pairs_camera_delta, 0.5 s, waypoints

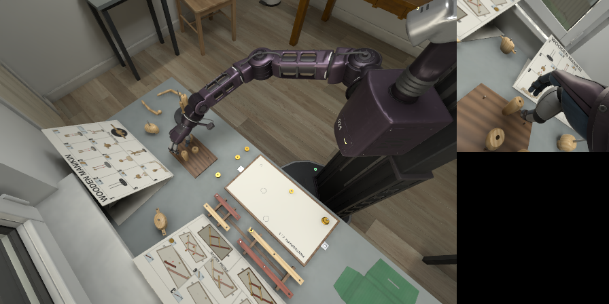R -187 -16 900, -12 56 82, -73 51 -46, 37, tips 12 15 104, 20 64 105, 5 65 105, -8 34 55, -18 32 50. Base. Camera 1606, -2 -46 -89

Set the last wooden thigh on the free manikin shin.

position x=+8 y=+16 z=+10 rotation rx=+0.3 ry=+0.3 rz=-0.2 grip=+1 thumb thumb_x=+0 thumb_y=+0 thumb_z=+0 index index_x=+0 index_y=+0 index_z=+0 middle middle_x=+0 middle_y=+1 middle_z=+0 ring ring_x=+0 ring_y=+0 ring_z=+0 little little_x=+0 little_y=+0 little_z=+0 | base forward=+0 left=+0 turn_left=+0.0
